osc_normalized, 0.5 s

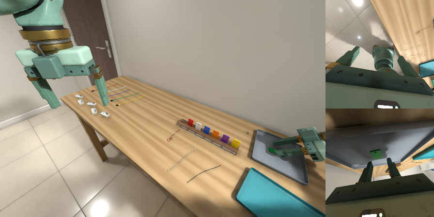R 412 -524 32, 44 54 -72, -77 63 0, 40. L 509 132 276, 0 0 -100, -10 -99 0, 110. Base. Camera 218 -18 443, 79 -16 -60, -20 -98 0

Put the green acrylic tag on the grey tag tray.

[0.006, 0.005, 0.413, -0.137, 0.118, 0.004, 0.26, 0.000, 0.000, 0.000, 0.000, 0.000, 0.000, -1.00, 0.000, 0.000, 0.000]
